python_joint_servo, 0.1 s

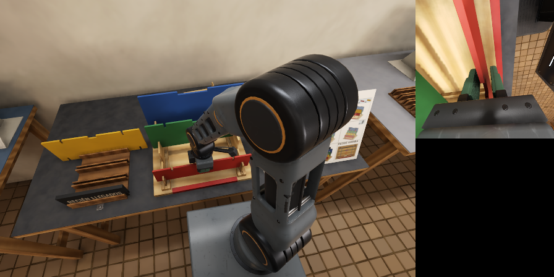R joints -24 11 139 0 31 112, 329 118 106, 0 0 -100, -100 -3 0, 24. Torso joints 462. Base. Camera 12 155 720, 57 -10 -81, -17 -99 0
arm.servo_j([-0.415, 0.184, 2.429, 0.000, 0.533, 1.959])
arm.gripper.move(0.024)
torso.move(0.462)
base.move(0.000, 0.000, 0.000)

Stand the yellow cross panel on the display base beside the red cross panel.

arm.servo_j([-0.417, 0.104, 2.419, 0.000, 0.623, 1.960])
